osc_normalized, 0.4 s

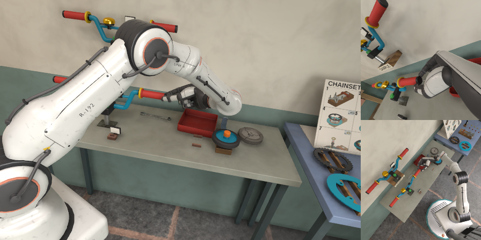R 685 84 969, -41 84 -35, 91 41 -9, 16, tips 22 41 176, 22 93 178, 9 64 89, -14 59 80, -31 59 72. Base. Camera -29 -403 1377, 74 42 -52, 54 -83 10

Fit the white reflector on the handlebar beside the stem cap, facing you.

[0.005, -0.001, 0.004, 0.000, 0.000, 0.000, 0.72, -0.003, -0.018, 0.000, 0.000, 0.007, 0.000, 0.000, -0.013, 0.032, 0.002, -0.008, 0.031, -0.003, -0.008, 0.025, 0.000, 0.000, 0.000]
